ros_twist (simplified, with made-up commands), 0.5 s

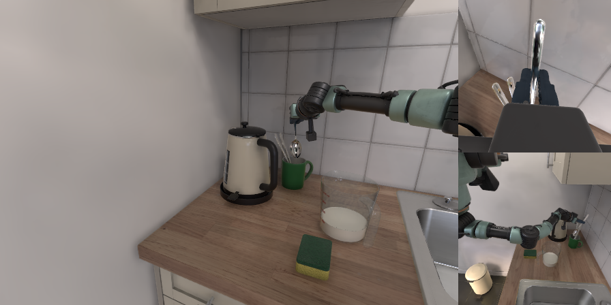R 777 189 1139, 88 19 -43, 21 -98 0, 9. Camera -101 208 1318, 92 23 -32, 24 -97 -1

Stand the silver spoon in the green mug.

twist: {linear: {x: -0.013, y: -0.002, z: -0.125}, angular: {x: 0.05, y: -0.07, z: 0.00}}
gripper: {position: 0.000}
